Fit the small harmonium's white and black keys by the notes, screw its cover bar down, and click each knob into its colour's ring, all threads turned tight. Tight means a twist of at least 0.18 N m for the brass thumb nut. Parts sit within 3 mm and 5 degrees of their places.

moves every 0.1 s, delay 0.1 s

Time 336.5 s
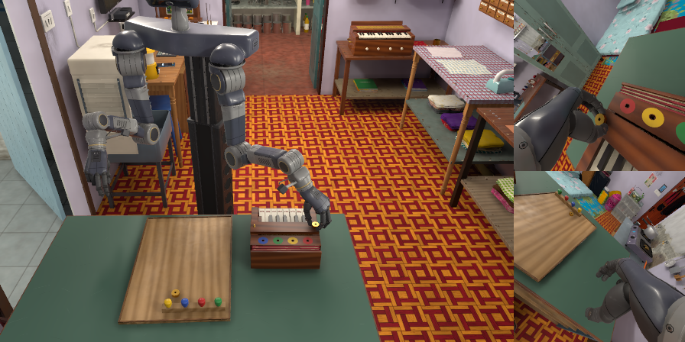C535 R363727552500600500511500401064t515507625i524586625m506586625r490540566l478539559e382719635 L548742515500600500417500555017t515467624i523436624m506433625r490460564l479461557e483718589

L502502500500507500500m499517493r500500497l501500497
L502502500500514500500l500500498
L501502501499518499500t503469486r500500497l500500498
L501502500499518500500
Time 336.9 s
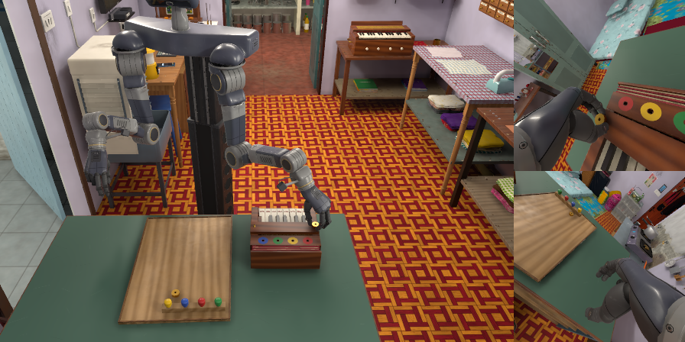C535 R363727552500600500511500401064t515507625i524586625m506586625r490540566l478539559e382719635 L548742515500600500425500566016t517466624i523436624m505435625r490460561l479461554e483718589

L501502500500517500500t499469486r500499497l500499498
L500502500500515500500
L501502500500514500500
L501502500500514500500t496470487r500499498l500499499
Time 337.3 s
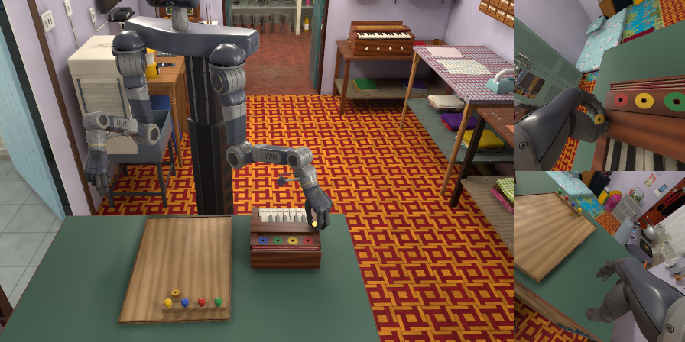C535 R363727552500600500511500401064t515507625i524586625m506586625r490540566l478539559e382719635 L548742516500600500443500582015t520466624i523437624m504435625r490459558l478460552e484718589

L501502500499514500500
L501503500499514500500t494470487r500499499l500499499
L501503500500514500500
L501503499500514500500t492471487r499498499
